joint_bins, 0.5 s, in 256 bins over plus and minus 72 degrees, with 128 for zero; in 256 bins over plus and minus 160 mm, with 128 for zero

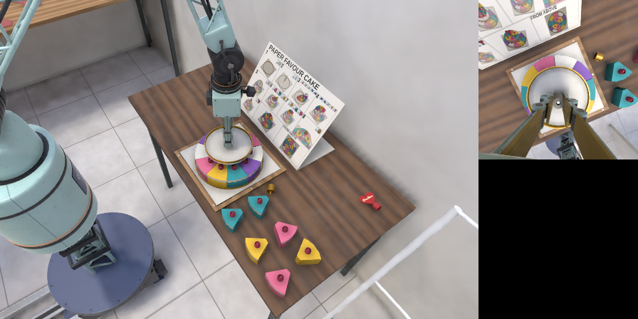R joints 18 40 123 1 17 14, 629 -188 142, 0 0 -100, -54 -84 0, 22. Torso joints 201. Base. Camera 265 -797 971, 33 49 -80, 83 -56 0

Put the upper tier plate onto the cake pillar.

128 131 128 128 126 128 54 128 128 128 128
